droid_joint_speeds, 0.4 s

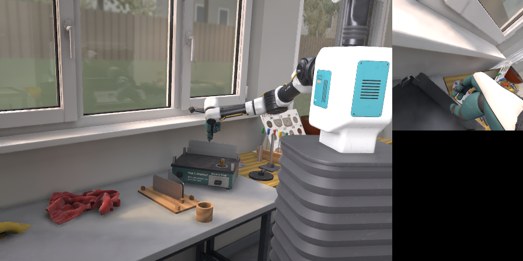R joints -5 63 66 25 -74 94, 256 -782 957, -4 -6 -100, -25 -96 7, 14, tips 15 32 125, 24 61 126, 6 62 125, -10 40 66, -21 39 59. Torso joints 457. Base. Camera 583 965 1394, -14 -97 -22, -99 13 4

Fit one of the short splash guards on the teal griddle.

[-0.07, 0.06, 0.37, -0.01, 0.09, -0.41, 0.85, 0.000, 0.000, 0.000, 0.000, 0.000, 0.000, 0.000, 0.000, 0.000, 0.000, 0.000, 0.000, 0.000, 0.000, 0.000, 0.000, 0.000, 0.000, 0.000]
